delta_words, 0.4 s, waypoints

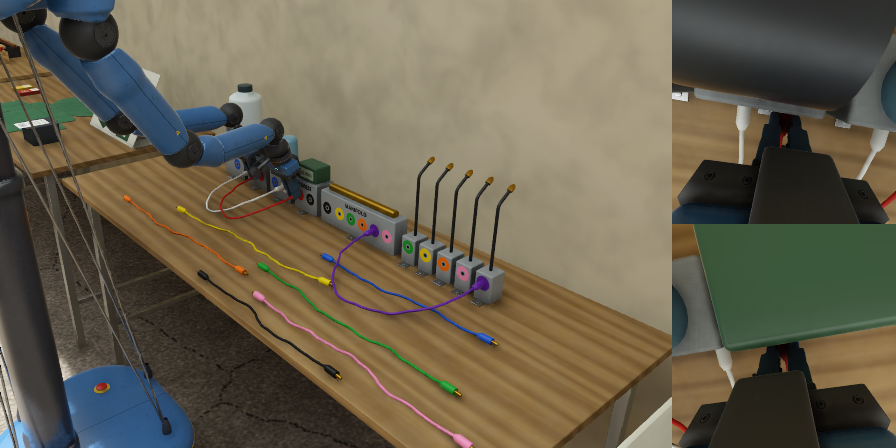R -123 761 1833, 26 94 22, 65 0 -76, 14. L -260 762 1992, 26 94 22, 65 -1 -76, 14. Base. Camera 822, 0 43 90, 100 0 0

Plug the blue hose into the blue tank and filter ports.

R left 3 near 1 tipaway 0 open 14 L left 1 up 1 near 2 tipaway 0 open 14 B500500500
